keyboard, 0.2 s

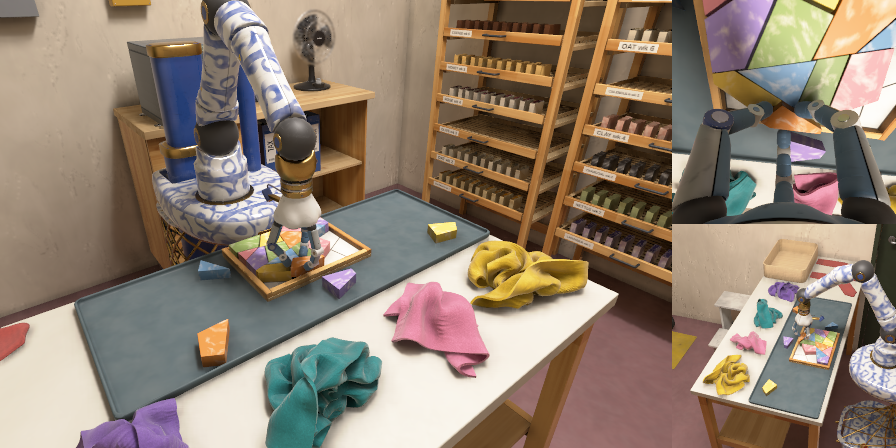R -78 479 736, -2 100 1, 96 1 29, 32, tips 0 -23 146, 19 11 146, -22 13 146. Base. Camera 531, 0 48 88, 100 1 0

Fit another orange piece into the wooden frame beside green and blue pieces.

> a1 r3 z4 thumb 0 -3 0 index 2 1 0 middle -2 1 0
